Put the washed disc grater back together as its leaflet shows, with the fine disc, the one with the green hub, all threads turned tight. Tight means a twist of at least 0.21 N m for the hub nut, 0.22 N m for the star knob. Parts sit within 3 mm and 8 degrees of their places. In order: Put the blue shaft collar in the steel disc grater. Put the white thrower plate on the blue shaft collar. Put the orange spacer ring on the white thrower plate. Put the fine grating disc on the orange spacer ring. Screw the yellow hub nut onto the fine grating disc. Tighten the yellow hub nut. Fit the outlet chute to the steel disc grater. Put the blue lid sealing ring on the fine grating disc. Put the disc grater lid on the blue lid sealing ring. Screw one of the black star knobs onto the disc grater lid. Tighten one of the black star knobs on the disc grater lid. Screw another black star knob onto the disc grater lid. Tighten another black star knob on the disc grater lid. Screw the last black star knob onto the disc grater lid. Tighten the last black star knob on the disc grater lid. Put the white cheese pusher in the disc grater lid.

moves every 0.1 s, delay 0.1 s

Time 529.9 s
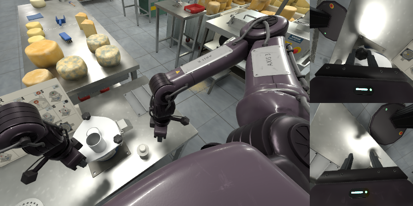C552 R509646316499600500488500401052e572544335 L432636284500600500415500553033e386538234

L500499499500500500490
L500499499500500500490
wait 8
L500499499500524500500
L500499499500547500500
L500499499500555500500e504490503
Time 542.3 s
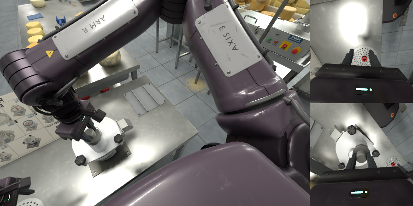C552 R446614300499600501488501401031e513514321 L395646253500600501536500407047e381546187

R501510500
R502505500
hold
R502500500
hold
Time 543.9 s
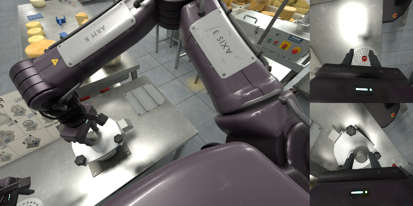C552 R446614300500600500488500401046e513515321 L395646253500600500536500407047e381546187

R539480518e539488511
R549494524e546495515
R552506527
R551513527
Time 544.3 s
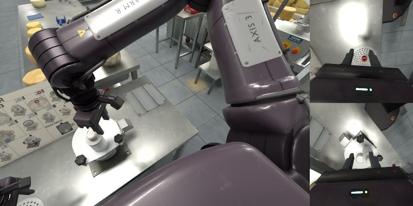C552 R463607309499600500488500401046e535510327 L395646253500600501536500407047e380546187

R550516526
R550516525e545509507
R548515524e544509503
R540512519e536510501
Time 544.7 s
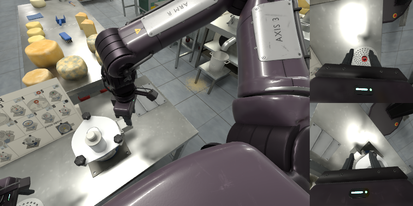C552 R485614320500600500488500401046e556515330 L394646253500600501536500407047e380546187

R529509514e527513503
R515504507
R505501502
hold
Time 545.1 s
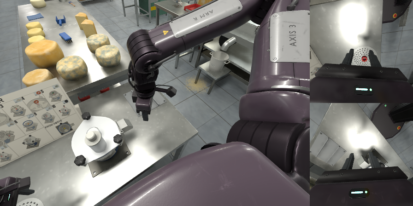C552 R494617326499600500488500401046e563518330 L394646253500600500536500407047e380546187

hold
hold
hold
hold
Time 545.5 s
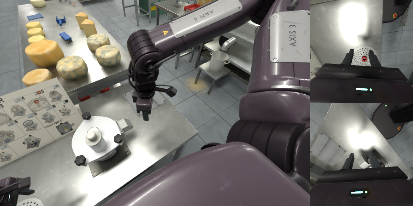C552 R494617326500600500488500401046e563518331 L394646253500600500536500407047e380546187

hold
hold
hold
hold
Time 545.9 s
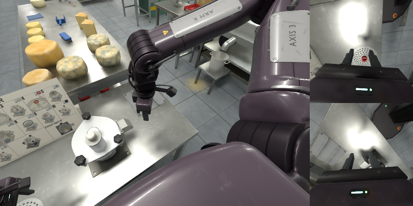C552 R494617326500600500488500401046e563518331 L394646253500600500536500407047e380546187

hold
hold
hold
hold
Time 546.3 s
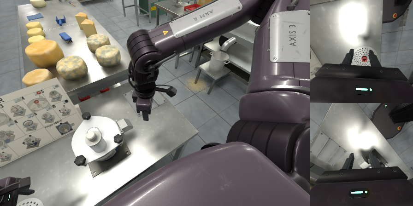C552 R494617326500600500488500401046e563518331 L394646253500600500536500407047e380546187

done
